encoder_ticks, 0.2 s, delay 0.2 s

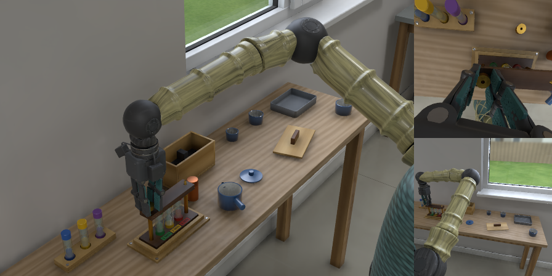R joints 117 15 72 92 116 80 90, 721 117 140, 0 0 -100, -32 -95 0, 22. Torso joints 413. Camera 11 980 1001, 45 -72 -52, -85 -53 -1
3376,2217,2870,3095,3364,2953,3069,22,413

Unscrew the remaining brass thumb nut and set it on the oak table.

3326,2231,2936,3095,3315,3003,2537,18,412
